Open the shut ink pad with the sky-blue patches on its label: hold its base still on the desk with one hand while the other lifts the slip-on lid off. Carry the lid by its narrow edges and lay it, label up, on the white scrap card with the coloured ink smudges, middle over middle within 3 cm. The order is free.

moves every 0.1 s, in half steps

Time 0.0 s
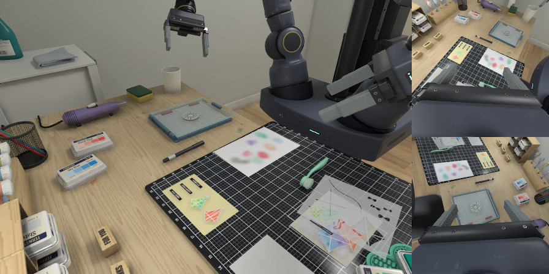C533 R482554454505568426409473469110e547481519 L549550353431563534545502589110e639481386

R501498501500500500476 L501498501
R495500490499504499500 L493500505
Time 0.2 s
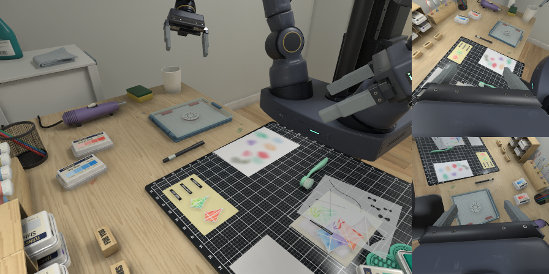C533 R482554454505568426409473469110e547481519 L549550354431564534545502589110e639481386

R484504473497512497500 L478502510497502497500
R470510452497520495500 L460506515497504495500
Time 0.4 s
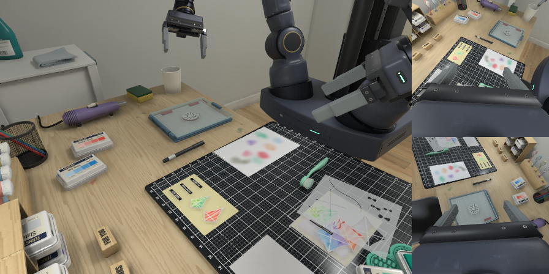C533 R480554450502567426407474474100e545481519 L546551355432565534546502589110e638481385

R460512437497526495500 L447508520497506495500
R450516426495532493500 L436512524495506493500
